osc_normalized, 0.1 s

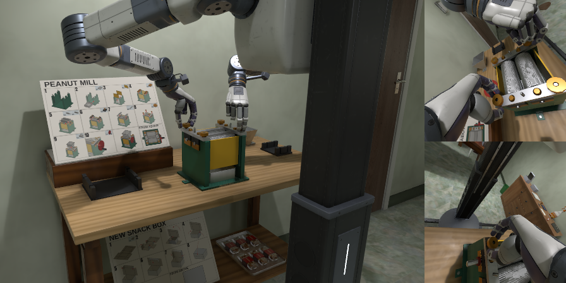R 353 -81 980, 0 1 -100, -84 55 0, 31, tips 14 24 124, 24 70 125, 6 69 125, -10 41 65, -21 39 59. L 484 70 979, 0 1 -100, -27 96 1, 31, tips 15 -23 124, 24 -70 126, 6 -70 126, -10 -41 66, -22 -39 59. Base. Camera -586 644 1261, 81 -52 -28, -54 -84 1

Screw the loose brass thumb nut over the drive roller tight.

[0.000, 0.000, 0.000, 0.009, -0.002, 0.273, 0.37, 0.000, 0.000, 0.000, 0.000, 0.000, 0.000, 0.000, 0.000, 0.000, 0.000, 0.000, 0.000, 0.000, 0.000, 0.000, 0.000, -0.004, 0.005, 0.003, -0.007, 0.249, 0.34, 0.000, 0.000, 0.000, 0.000, 0.000, 0.000, 0.000, 0.000, 0.000, 0.000, 0.000, 0.000, 0.000, 0.000, 0.000, 0.000, 0.000, 0.000]
